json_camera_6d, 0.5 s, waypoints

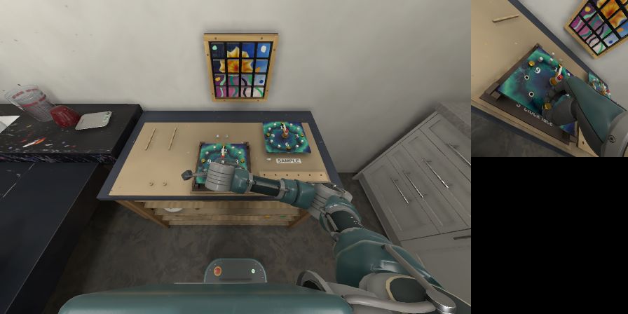R -58 83 654, 0 58 81, 0 -81 58, 10, tips 15 35 124, 24 59 125, 6 60 126, -10 43 56, -22 42 51. Base. Head 0 54. Camera 1454, 0 -59 -81
{"arm": {"position": [-0.058, 0.083, 0.654], "rotation": [-1.000, 0.003, 0.000, -0.002, -0.812, 0.584], "gripper": 0.010, "thumb": [0.015, 0.035, 0.124], "index": [0.024, 0.059, 0.125], "middle": [0.006, 0.060, 0.126], "ring": [-0.010, 0.043, 0.056], "little": [-0.022, 0.042, 0.051]}, "base": [0.000, 0.000, 0.000], "head": [-0.001, 0.941]}

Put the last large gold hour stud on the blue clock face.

{"arm": {"position": [-0.058, 0.085, 0.657], "rotation": [-1.000, 0.002, 0.000, -0.002, -0.812, 0.584], "gripper": 0.000, "thumb": [0.015, 0.048, 0.119], "index": [0.022, 0.052, 0.122], "middle": [0.006, 0.052, 0.122], "ring": [-0.010, 0.042, 0.056], "little": [-0.022, 0.042, 0.051]}, "base": [0.000, 0.000, 0.000], "head": [0.000, 0.941]}
